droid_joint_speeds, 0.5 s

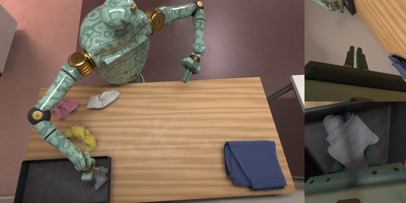R joints 104 72 -121 84 -122 57 -48, 525 -558 31, 31 -22 -93, 76 -53 38, 48. L joints 37 80 -44 128 161 -23 141, 445 179 225, 43 -89 -16, 64 42 -64, 8. Torso joints 280. Base. Camera 701 -264 1108, -29 22 -93, 62 78 0

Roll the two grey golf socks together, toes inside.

[0.04, -0.07, 0.02, -0.18, 0.28, 0.20, -0.36, 0.32, 0.00, 0.00, 0.00, 0.00, 0.00, 0.00, 0.00, 0.92, 0.000, 0.000, 0.000, 0.000]
